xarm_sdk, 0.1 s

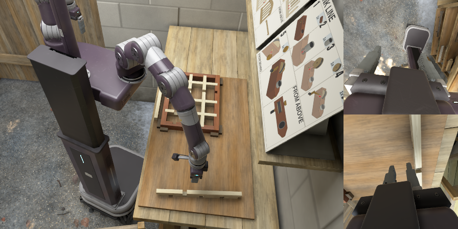R -133 -582 98, 1 0 -100, -92 -39 -1, 28. L 280 302 301, 0 0 -100, 0 -100 0, 94. Base. Camera -745 -743 1302, 57 26 -78, 44 -90 2
right.set_servo_cartesian([-133.2, -582.4, 98.2, -179.2, -0.3, -66.8])
right.set_gripper_position(254)
left.set_servo_cartesian([279.7, 302.4, 300.8, -179.8, -0.2, 0.0])
left.set_gripper_position(850)
base.move(0.0, 0.0, 0.0)

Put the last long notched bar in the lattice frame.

right.set_servo_cartesian([-172.3, -598.0, 80.7, -179.8, -0.2, -66.0])
left.set_servo_cartesian([279.8, 302.4, 300.6, -179.7, -0.3, 0.0])
base.move(0.0, -0.1, 0.0)
